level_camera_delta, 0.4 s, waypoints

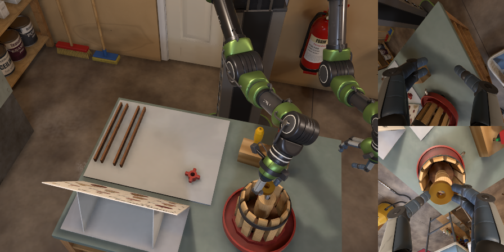R 229 954 505, 3 100 3, 75 -4 66, 38, tips 0 -28 145, 12 27 146, -12 27 146. L 569 1088 691, -29 89 36, 52 46 -72, 52, tips 0 35 146, 12 -34 146, -12 -34 147. Base. Camera 1233, 0 80 60, 100 0 0

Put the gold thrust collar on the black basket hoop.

R513513495499499500485t500515496i500487497m500488497 L500500500500500500501t500501500i500500500m500500500 B500500500
